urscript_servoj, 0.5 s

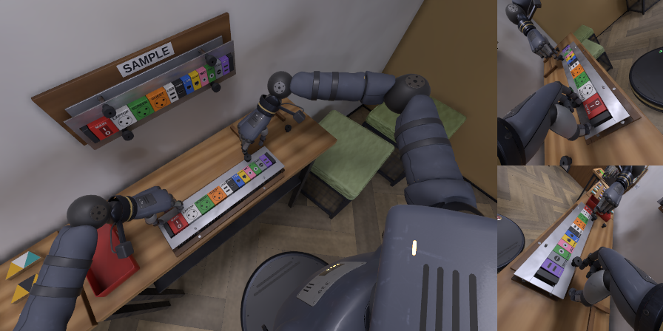R joints 96 39 -101 87 126 -61 -58, 536 -103 64, 0 0 -100, -9 100 0, 29, tips 15 18 124, 14 80 126, 6 43 74, -10 40 66, -21 39 60. L joints 80 65 -78 105 114 -68 -50, 472 228 66, 0 0 -100, -9 100 0, 28, tips 15 -18 124, 16 -78 125, 6 -43 74, -10 -40 66, -21 -39 59. Torso joints 545. Base. Camera 181 132 711, 41 -25 -88, -54 -84 -2
servoj([1.6825, 0.6868, -1.7595, 1.5245, 2.2064, -1.0566, -1.0164]) # right
rq_move(178) # right
set_thumb([0.015, 0.018, 0.124]) # right
set_index([0.014, 0.080, 0.126]) # right
set_middle([0.006, 0.043, 0.074]) # right
set_ring([-0.010, 0.040, 0.066]) # right
set_little([-0.021, 0.039, 0.060]) # right
servoj([1.3942, 1.1336, -1.3624, 1.8354, 1.9876, -1.1903, -0.8651]) # left
rq_move(181) # left
set_thumb([0.015, -0.018, 0.124]) # left
set_index([0.016, -0.078, 0.125]) # left
set_middle([0.006, -0.043, 0.074]) # left
set_ring([-0.010, -0.040, 0.066]) # left
set_little([-0.021, -0.039, 0.059]) # left
set_torso([0.545])
set_base([0.000, 0.000, 0.0000])

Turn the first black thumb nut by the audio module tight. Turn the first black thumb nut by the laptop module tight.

servoj([1.7121, 0.7486, -1.7834, 1.6407, 2.1930, -1.0306, -0.9730]) # right
rq_move(186) # right
set_index([0.016, 0.075, 0.125]) # right
set_little([-0.021, 0.039, 0.059]) # right
servoj([1.3881, 1.0765, -1.3560, 1.7223, 1.9903, -1.2155, -0.9160]) # left
rq_move(187) # left
set_index([0.015, -0.076, 0.125]) # left
set_middle([0.006, -0.044, 0.074]) # left
